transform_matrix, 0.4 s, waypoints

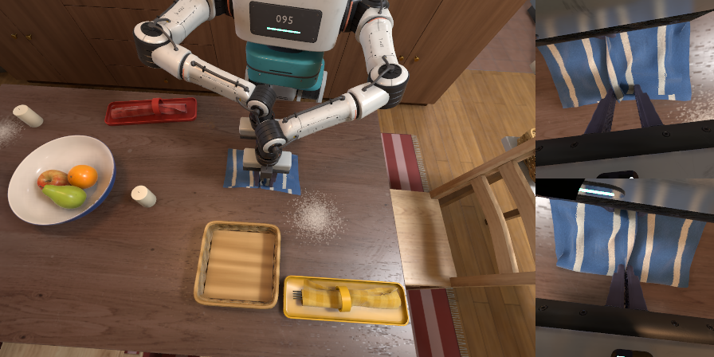R 421 -9 14, 0 0 -100, 13 -99 0, 3. L 525 18 15, 1 -5 -100, -13 99 -5, 35. Base. Camera 854 82 754, -42 -7 -90, -19 98 2
right matrix: 0.992 0.128 0.001 0.421 0.128 -0.992 0.001 -0.009 0.001 -0.001 -1.000 0.014; gripper: 0.003
left matrix: -0.991 -0.135 0.011 0.525 -0.135 0.989 -0.052 0.018 -0.004 -0.053 -0.999 0.015; gripper: 0.035
base: 0.000 0.000 0.000

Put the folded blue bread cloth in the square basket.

right matrix: 0.992 0.129 -0.003 0.420 0.129 -0.992 0.000 -0.009 -0.003 -0.001 -1.000 0.012; gripper: 0.006
left matrix: -0.991 -0.135 0.008 0.525 -0.135 0.989 -0.053 0.018 0.000 -0.054 -0.999 0.013; gripper: 0.031
